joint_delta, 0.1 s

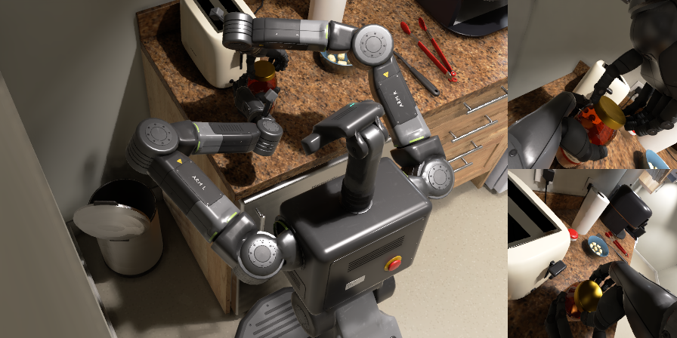R joints 131 1 -109 66 -80 115 -50, 528 -57 1087, 1 0 -100, 22 -98 0, 59, tips 11 11 124, 22 84 125, 5 85 126, -13 77 121, -27 79 109. L joints 115 21 -113 123 -164 75 10, 522 -58 1029, 53 -79 -29, -83 -56 1, 76, tips 15 -4 124, 21 -94 125, 4 -95 125, -13 -95 122, -27 -91 109. Torso joints 220. Camera -423 543 2217, 49 -31 -82, -48 -88 5

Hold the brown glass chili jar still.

R512461436439578507544485t511536492i498479497m500487499r501494499l500500500 L498496500498502508502485t502463495i500522500m500511499r500505500l500500500
